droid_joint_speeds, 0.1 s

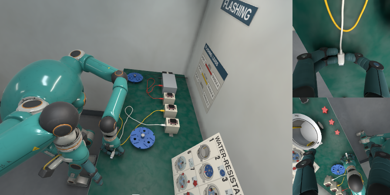R joints 118 118 -57 112 120 -115 -123, 337 -428 278, -1 0 -100, -90 43 0, 126, tips 0 -75 146, 12 74 147, -12 74 147. L joints 123 3 -83 73 89 -81 -97, 389 -222 1, 7 -2 -100, 97 -24 7, 14, tips 0 16 130, 12 -15 131, -12 -15 131. Torso joints 372. Base. Camera 499 -629 769, 4 76 -65, 99 3 10

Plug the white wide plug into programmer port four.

[0.00, 0.00, 0.00, 0.00, 0.00, 0.00, 0.00, 0.00, 0.000, 0.000, 0.000, 0.000, 0.000, 0.000, 0.000, 0.000, 0.000, 0.00, 0.00, 0.00, 0.00, 0.00, 0.00, 0.00, 0.94, 0.000, -0.017, 0.001, 0.000, 0.011, 0.000, 0.000, -0.021, 0.001, 0.000, 0.000, 0.000, 0.00]
